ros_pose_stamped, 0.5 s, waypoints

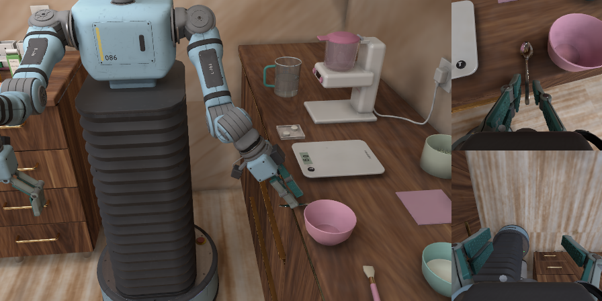R 553 -212 83, 0 0 -100, 0 -100 0, 120. L 491 405 25, 14 58 -80, 97 -24 0, 22. Camera 1243 185 640, -84 7 -53, 9 100 -1
right_pose: {position: {x: 0.5525, y: -0.2120, z: 0.0831}, orientation: {x: 1.000, y: 0.000, z: -0.001, w: 0.000}}
right_gripper: {position: 0.1200}
left_pose: {position: {x: 0.4906, y: 0.4047, z: 0.0250}, orientation: {x: -0.747, y: -0.586, z: -0.247, w: 0.194}}
left_gripper: {position: 0.0220}

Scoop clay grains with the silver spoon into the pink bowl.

right_pose: {position: {x: 0.5524, y: -0.2121, z: 0.0829}, orientation: {x: 1.000, y: 0.000, z: 0.000, w: 0.000}}
left_pose: {position: {x: 0.4862, y: 0.3868, z: 0.0050}, orientation: {x: -0.661, y: -0.495, z: -0.420, w: 0.376}}
